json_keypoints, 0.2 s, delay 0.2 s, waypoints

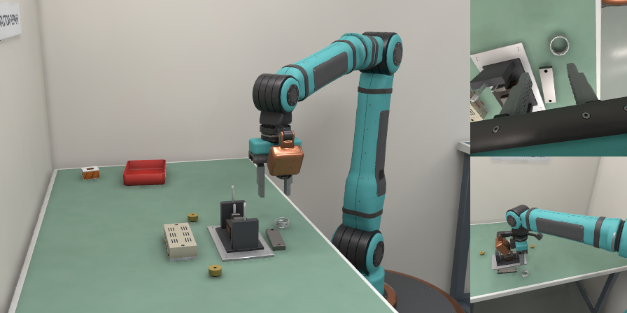R 395 336 954, 0 1 -100, -100 -8 0, 50. Camera 650 1530 1359, -13 -96 -26, -99 14 0
{"arm": {"points": [395.0, 335.0, 1073.7, 430.2, 338.6, 953.7, 360.1, 332.9, 953.6]}}

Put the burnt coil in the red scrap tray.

{"arm": {"points": [480.2, 395.5, 1082.6, 524.7, 400.0, 962.9, 436.7, 392.3, 962.4]}}
